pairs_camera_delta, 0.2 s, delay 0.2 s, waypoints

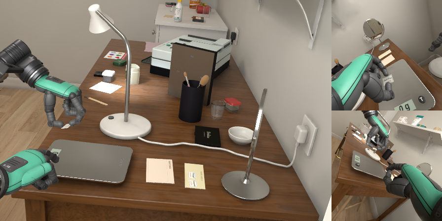R -246 151 726, 16 62 77, 45 -74 51, 0, tips 33 78 95, 29 110 121, 5 40 64, -10 37 59, -22 38 55. L -232 41 898, 19 96 21, -97 15 18, 11, tips 16 -23 107, 19 -54 108, 6 -44 66, -10 -41 60, -22 -41 54. Base. Camera 529, 9 -91 -41

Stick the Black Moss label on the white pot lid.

R: position x=+0 y=+1 z=+0 rotation rx=-0.1 ry=+0.5 rz=+0.8 thumb thumb_x=+0 thumb_y=+0 thumb_z=+0 index index_x=+0 index_y=+1 index_z=+0 middle middle_x=+0 middle_y=+1 middle_z=+1 ring ring_x=+0 ring_y=+0 ring_z=+0 little little_x=+0 little_y=+0 little_z=+0 | L: position x=+0 y=+0 z=+0 rotation rx=+0.2 ry=+0.1 rz=+0.6 grip=-3 thumb thumb_x=+0 thumb_y=-1 thumb_z=-1 index index_x=+0 index_y=+4 index_z=-2 ring ring_x=+0 ring_y=+0 ring_z=+0 little little_x=+1 little_y=+1 little_z=+1 | base forward=-54 left=+43 turn_left=-0.1
